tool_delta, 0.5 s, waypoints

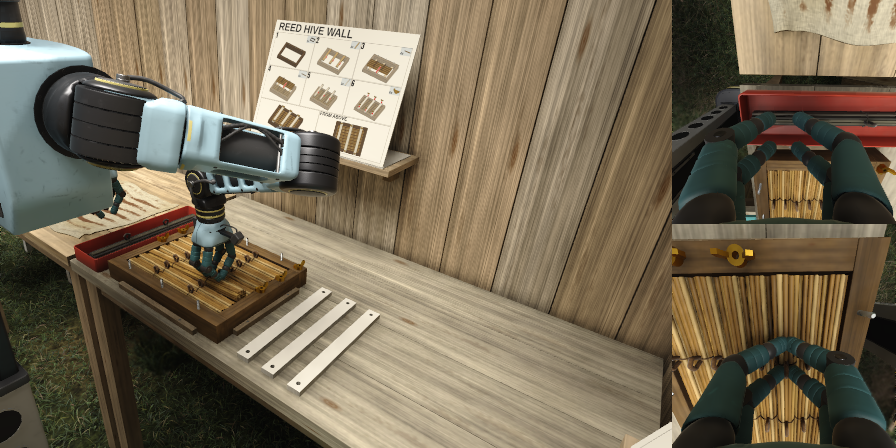R -233 557 857, 2 100 -1, -58 0 -82, 0, tips 19 -2 129, 19 7 129, -19 10 131, -19 -5 131. L -560 508 1043, 0 100 0, 57 0 82, 16, tips 19 16 131, 19 -16 131, -19 -16 131, -19 16 131. Base. Camera 633, 3 44 90, 100 -7 0

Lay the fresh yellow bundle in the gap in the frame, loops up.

R503501515499498500500t500511495i500482490m500478488r500521488 L500500500500500500501t500500500i500499500m500500500r500500500 B500500500
